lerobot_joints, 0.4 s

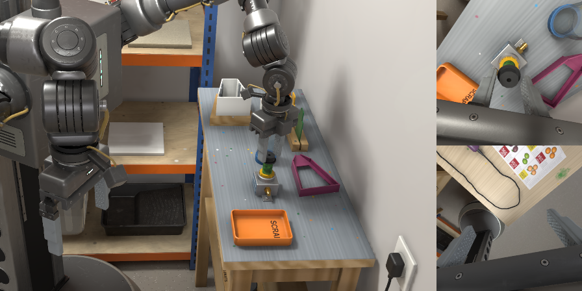R joints -19 142 25 97 -78 47 124, 451 -450 292, 0 0 -100, 0 -100 0, 110. L joints 122 11 -127 91 -60 31 -40, 565 142 109, 0 0 -100, 47 88 0, 38. Torso joints 649. Base. Camera 905 -1029 926, -31 77 -55, 91 42 7
{"right_j1.pos": -19.4, "right_j2.pos": 142.2, "right_j3.pos": 25.3, "right_j4.pos": 97.2, "right_j5.pos": -77.6, "right_j6.pos": 47.1, "right_j7.pos": 123.8, "right_grip.pos": 100, "left_j1.pos": 122.2, "left_j2.pos": 11.4, "left_j3.pos": -126.8, "left_j4.pos": 91.2, "left_j5.pos": -59.7, "left_j6.pos": 30.7, "left_j7.pos": -40.4, "left_grip.pos": 35, "t1.pos": 648.9, "forward.pos": 0.0, "left.pos": 0.0, "turn_left.pos": 0.0}

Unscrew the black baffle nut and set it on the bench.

{"right_j1.pos": -19.5, "right_j2.pos": 142.1, "right_j3.pos": 25.4, "right_j4.pos": 97.3, "right_j5.pos": -77.6, "right_j6.pos": 47.1, "right_j7.pos": 123.9, "right_grip.pos": 100, "left_j1.pos": 122.7, "left_j2.pos": 11.1, "left_j3.pos": -128.2, "left_j4.pos": 91.5, "left_j5.pos": -58.1, "left_j6.pos": 31.2, "left_j7.pos": -95.4, "left_grip.pos": 35, "t1.pos": 649.1, "forward.pos": 0.0, "left.pos": 0.0, "turn_left.pos": 0.0}
